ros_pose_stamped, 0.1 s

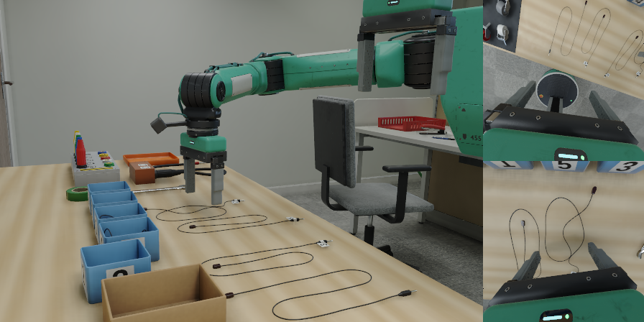R 614 -369 841, 1 1 -100, 4 -100 -1, 98. L 501 4 1071, 0 0 -100, 0 -100 0, 110. Camera 1014 396 1082, -53 -82 -20, -84 54 1
right_pose: {position: {x: 0.6137, y: -0.3688, z: 0.8412}, orientation: {x: -1.000, y: -0.021, z: -0.003, w: 0.004}}
right_gripper: {position: 0.0976}
left_pose: {position: {x: 0.5011, y: 0.0041, z: 1.0710}, orientation: {x: -1.000, y: 0.000, z: 0.001, w: 0.001}}
left_gripper: {position: 0.1100}

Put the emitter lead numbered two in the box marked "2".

right_pose: {position: {x: 0.6127, y: -0.3690, z: 0.8332}, orientation: {x: -1.000, y: -0.022, z: -0.002, w: 0.005}}
left_pose: {position: {x: 0.5011, y: 0.0040, z: 1.0711}, orientation: {x: -1.000, y: 0.000, z: 0.000, w: 0.001}}
